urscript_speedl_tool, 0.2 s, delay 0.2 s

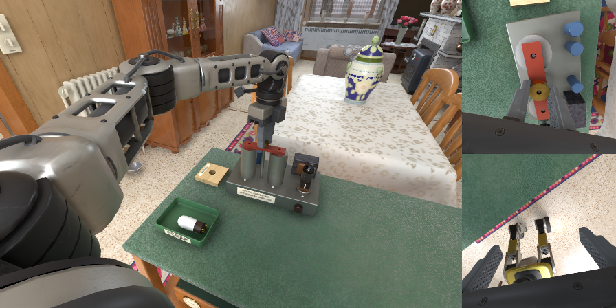R 348 44 28, 0 100 0, 70 0 -71, 110. L 97 333 538, 0 100 0, 68 0 73, 26. Base. Head 45 35. Camera 1301, 0 57 82, 100 0 0

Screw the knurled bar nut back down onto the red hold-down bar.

speedl(in_tool([0.000, 0.000, 0.000, 0.00, 0.00, 0.00]), a=5) # right
rq_move(0) # right
speedl(in_tool([0.000, 0.000, 0.000, 0.01, 0.00, 2.22]), a=5) # left
rq_move(218) # left
set_base([0.000, 0.000, 0.00])
set_head([0.00, 0.00])
